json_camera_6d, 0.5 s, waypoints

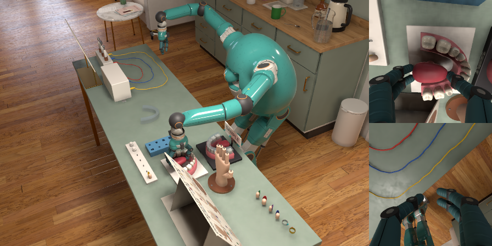R -139 -486 2330, 4 77 63, 25 -62 74, 25, tips 0 -22 146, 12 20 147, -12 20 147. L -23 172 1612, 3 78 63, 89 -31 34, 63, tips 0 40 145, 12 -41 147, -12 -39 147. Base. Camera 2039, -4 -77 -63
{"right": {"position": [-0.139, -0.486, 2.330], "rotation": [-0.968, -0.131, 0.215, 0.249, -0.621, 0.743], "gripper": 0.025, "thumb": [0.000, -0.022, 0.146], "index": [0.012, 0.020, 0.147], "middle": [-0.012, 0.020, 0.147]}, "left": {"position": [-0.023, 0.172, 1.612], "rotation": [-0.460, -0.546, 0.700, 0.887, -0.313, 0.338], "gripper": 0.063, "thumb": [0.000, 0.040, 0.145], "index": [0.012, -0.041, 0.147], "middle": [-0.012, -0.039, 0.147]}, "base": [0.000, 0.000, 0.000]}

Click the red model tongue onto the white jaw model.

{"right": {"position": [-0.140, -0.486, 2.330], "rotation": [-0.968, -0.131, 0.215, 0.249, -0.621, 0.743], "gripper": 0.026, "thumb": [0.000, -0.022, 0.146], "index": [0.012, 0.019, 0.147], "middle": [-0.012, 0.021, 0.147]}, "left": {"position": [-0.022, 0.180, 1.618], "rotation": [-0.460, -0.546, 0.700, 0.887, -0.313, 0.338], "gripper": 0.048, "thumb": [0.000, 0.008, 0.136], "index": [0.012, -0.015, 0.142], "middle": [-0.012, -0.015, 0.142]}, "base": [0.000, 0.000, 0.000]}
